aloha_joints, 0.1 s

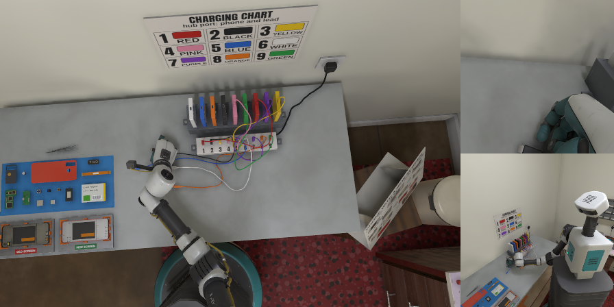R joints 16 6 70 -22 -50 81, 568 -335 830, 39 20 -90, 45 -89 0, 7, tips 17 31 107, 18 63 108, 6 43 74, -10 40 66, -21 39 60. Torso joints 430. Base. Camera 206 -383 2091, 13 -11 -99, -69 -72 -1
[0.287, 0.106, 1.225, -0.386, -0.877, 1.417, 0.08, 0.017, 0.031, 0.107, 0.018, 0.063, 0.108, 0.006, 0.043, 0.074, -0.010, 0.040, 0.066, -0.021, 0.039, 0.060, 0.430, 0.000, 0.000, 0.000]

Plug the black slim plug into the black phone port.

[0.287, 0.105, 1.225, -0.387, -0.878, 1.417, 0.08, 0.017, 0.031, 0.106, 0.017, 0.063, 0.107, 0.006, 0.044, 0.074, -0.010, 0.040, 0.066, -0.021, 0.039, 0.060, 0.430, 0.000, 0.000, 0.000]
